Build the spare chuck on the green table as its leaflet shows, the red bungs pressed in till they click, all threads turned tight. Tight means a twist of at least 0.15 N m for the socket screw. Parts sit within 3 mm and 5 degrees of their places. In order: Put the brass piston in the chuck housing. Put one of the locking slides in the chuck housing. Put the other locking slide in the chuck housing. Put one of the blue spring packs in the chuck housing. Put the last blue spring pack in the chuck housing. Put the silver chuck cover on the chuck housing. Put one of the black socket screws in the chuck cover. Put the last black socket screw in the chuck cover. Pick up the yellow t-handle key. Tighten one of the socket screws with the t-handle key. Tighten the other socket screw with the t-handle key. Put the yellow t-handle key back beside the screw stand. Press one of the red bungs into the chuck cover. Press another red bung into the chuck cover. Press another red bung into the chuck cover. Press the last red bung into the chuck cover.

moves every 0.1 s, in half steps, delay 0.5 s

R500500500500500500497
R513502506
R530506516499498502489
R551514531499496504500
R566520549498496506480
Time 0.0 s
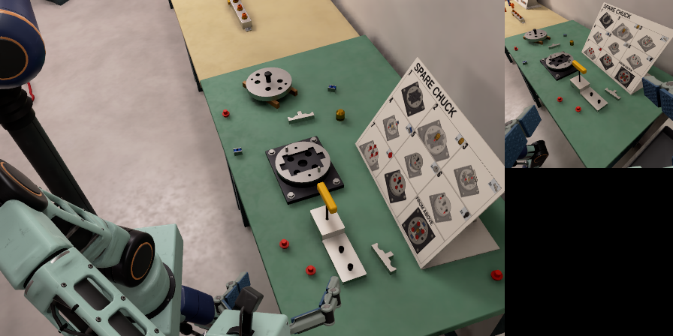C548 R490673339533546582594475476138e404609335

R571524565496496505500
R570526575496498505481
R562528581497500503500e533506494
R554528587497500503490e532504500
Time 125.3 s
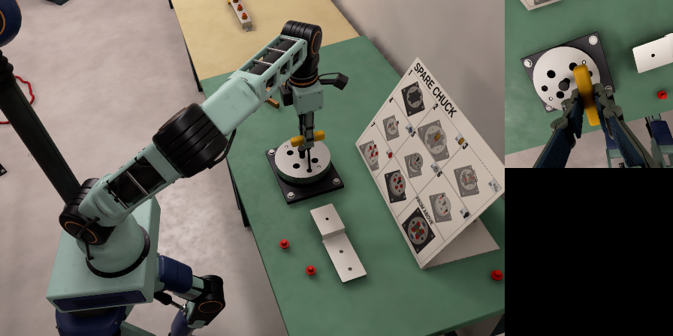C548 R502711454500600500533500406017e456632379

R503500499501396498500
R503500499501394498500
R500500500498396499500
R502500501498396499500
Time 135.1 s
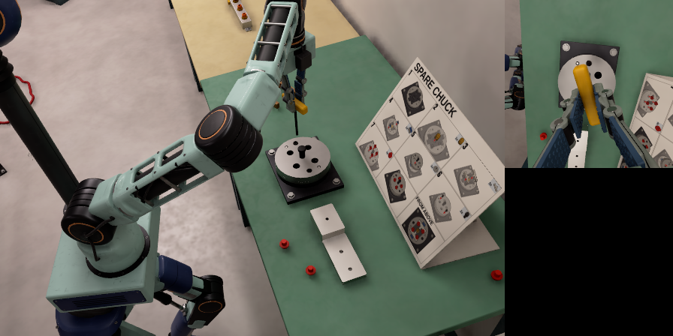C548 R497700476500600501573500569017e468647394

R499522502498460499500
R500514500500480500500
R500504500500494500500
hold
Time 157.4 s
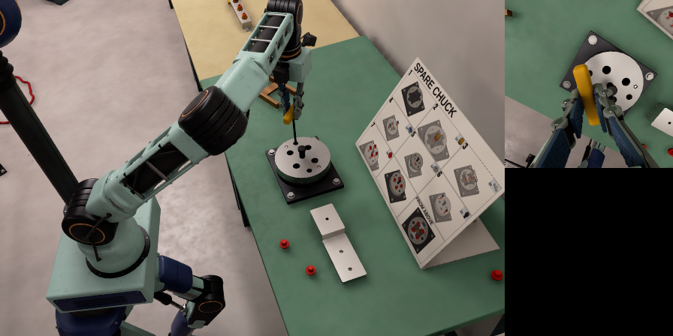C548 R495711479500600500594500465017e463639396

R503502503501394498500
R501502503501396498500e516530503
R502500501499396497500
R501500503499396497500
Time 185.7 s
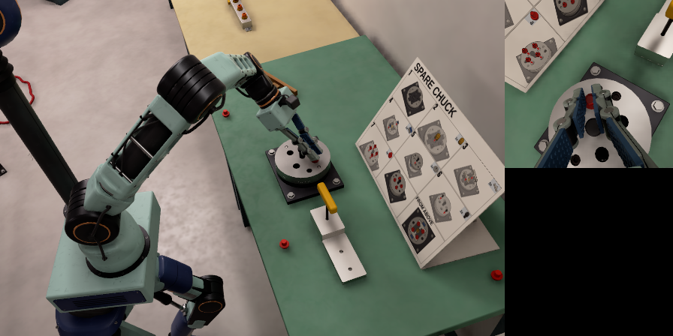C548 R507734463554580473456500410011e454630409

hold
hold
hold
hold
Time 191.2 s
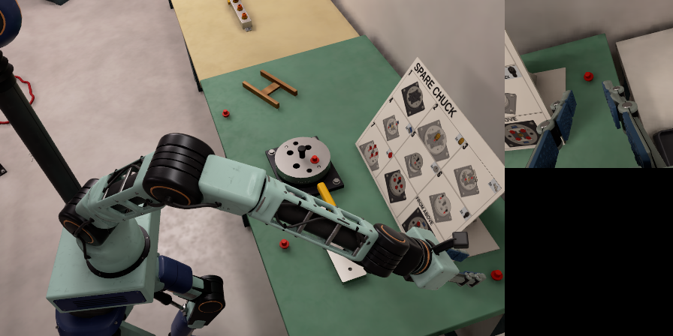C548 R578726370568570524534500406042e454636366

hold
hold
hold
R513504506500500500487
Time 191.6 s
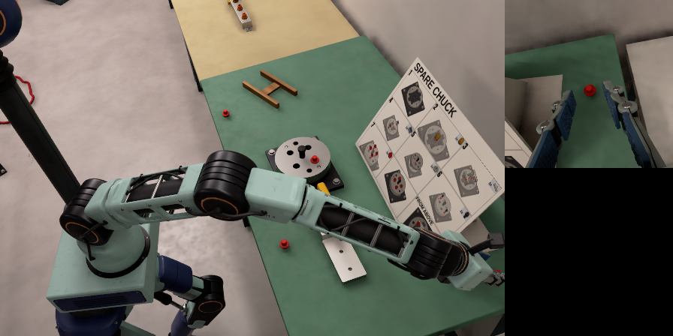C548 R592737374562573527540500408042e468653371

R527512515
R532524519
R530530516
R520530509
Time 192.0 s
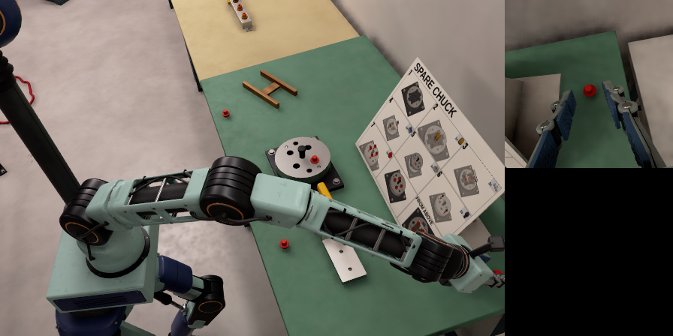C548 R592740375563573527540500408042e469655371

R510528503
R501514498
hold
R500498500
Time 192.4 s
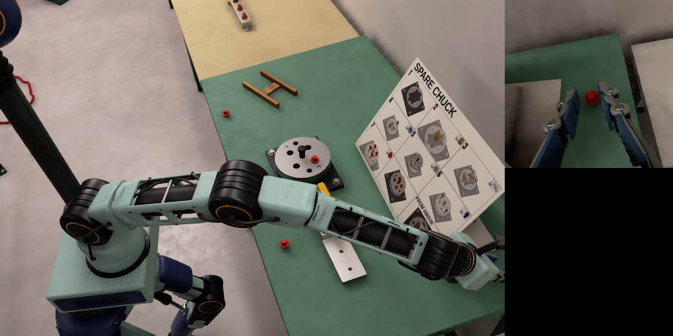C548 R596741377563573528540500408029e472661373

hold
hold
hold
R500500500500500500470
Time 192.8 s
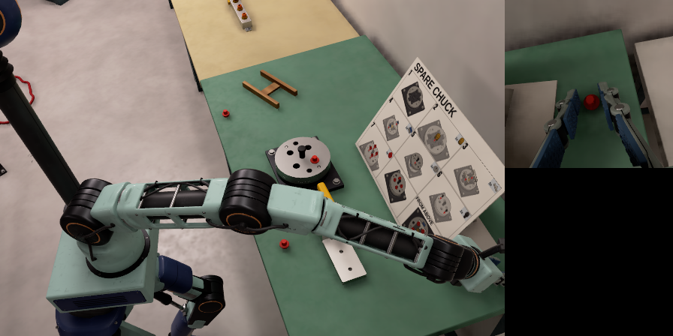C548 R600748379563573528540500408029e474667374

hold
hold
hold
hold
hold
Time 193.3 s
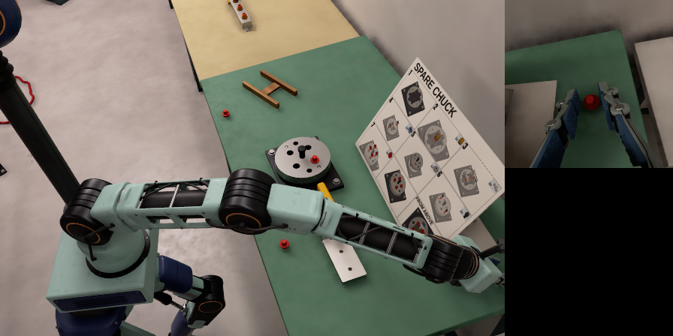C548 R600748379563573527540500408029e474667374

hold
hold
R498482499
R492462498500502500500
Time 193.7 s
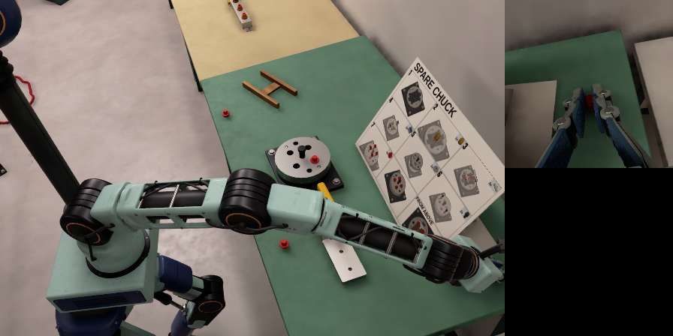C548 R600748379563573527540500408011e474667374

R473442487500504500500
R450434479500506500500
R432430476500506500500e442398479
R421436478499506502500e435402481
R415442489502506501500e428406489
R410446504502506501500
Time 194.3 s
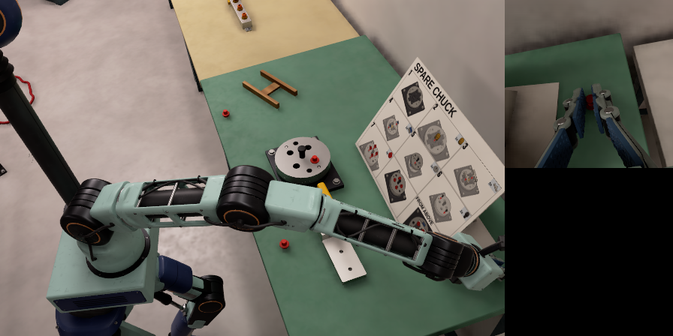C548 R599744378563573527539500408011e473663374

R410452523502506501500
R414458539502504501500
R417466553502504501500
R423472563502504501500
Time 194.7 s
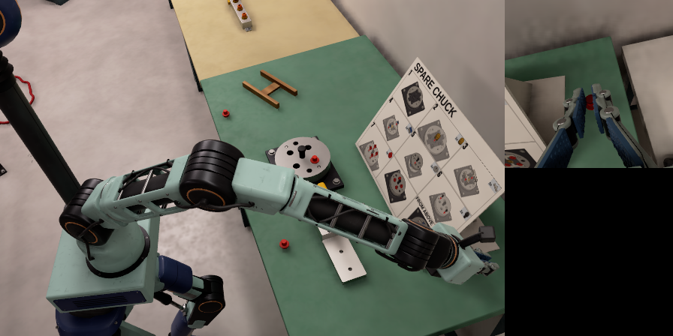C548 R585729373565572523535499406011e461642370

R426478571502504501500
R430480574503504499500
R432484579503504499500
R434486579502504501500
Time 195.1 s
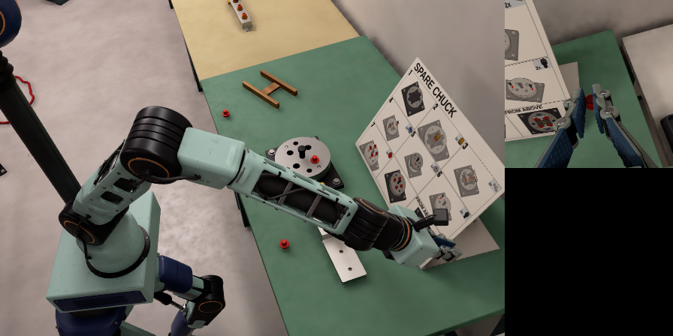C548 R566718378567571521530500405011e443623371

R435490582502504501500
R435492584503504499500
R434494586503504499500
R435496584502504501500
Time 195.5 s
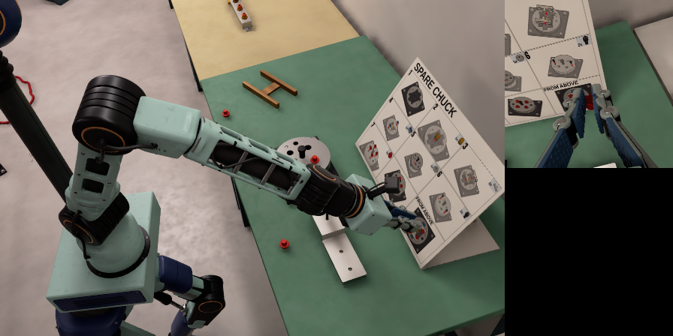C548 R549712392569570519526501403011e429613377

R436498586502504501500
R439500585500504500500
R437504584499504502500
R436506586501504503500
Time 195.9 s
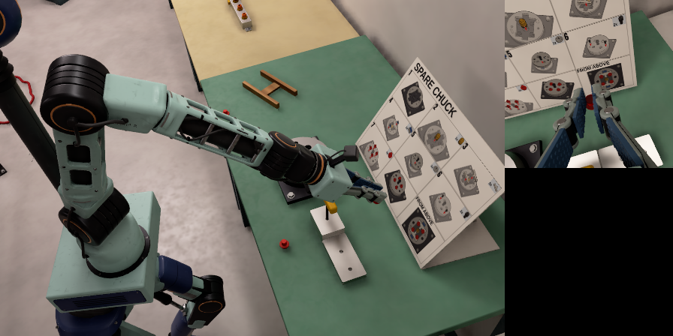C548 R534710410571569517523501403011e417607383

R439508585501504503500
R441512584499506504500
R441520584499506504500
R439526585499506504500
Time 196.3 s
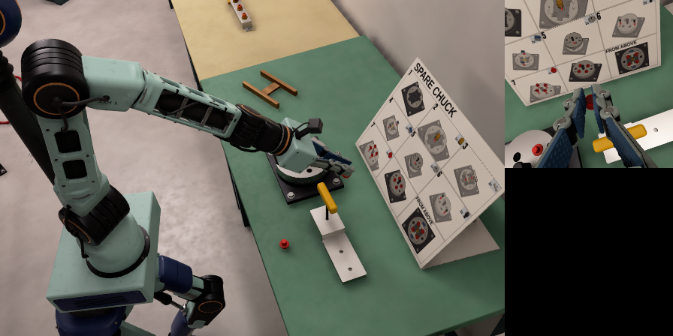C548 R520708429572568515519502402011e408604391

R444534581499506504500
R450546574498506506500
R462560559498506506500
R474566542499506504500
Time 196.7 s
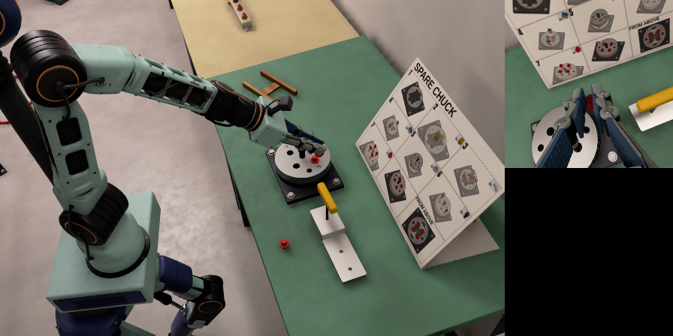C548 R508710445571569513515502401011e406604396

R486562523
R498548508501502503500
R500524500
hold
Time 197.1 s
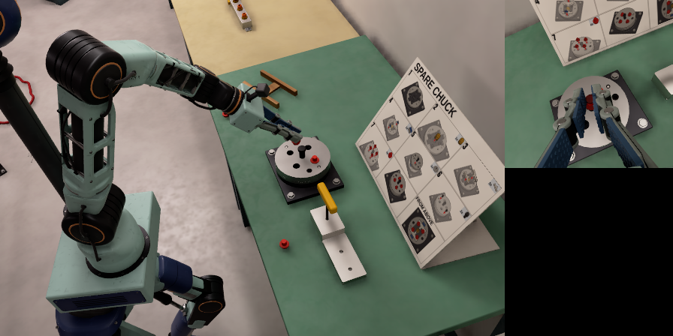C548 R494716463570571508510501401011e421608400

R500500500
hold
hold
R500504500
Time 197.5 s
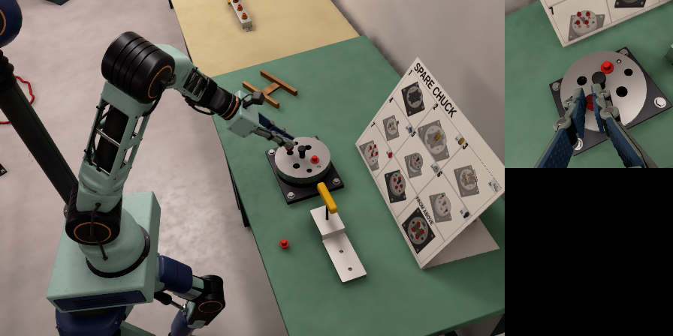C548 R490730471569573504506500400011e436616407

R502508501
R502512501
R500512500
R498510499
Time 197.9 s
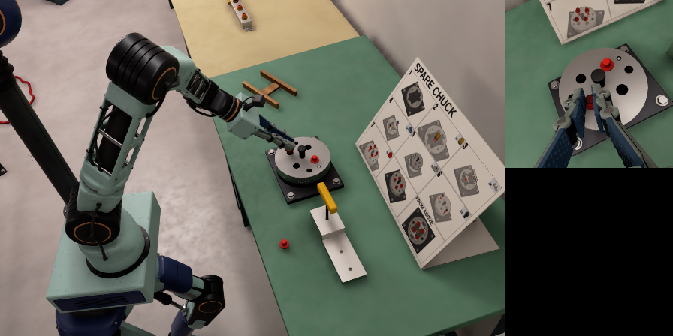C548 R490731471568573504506500400011e437617407

R500508500
R500510500
R500510500
R500500500
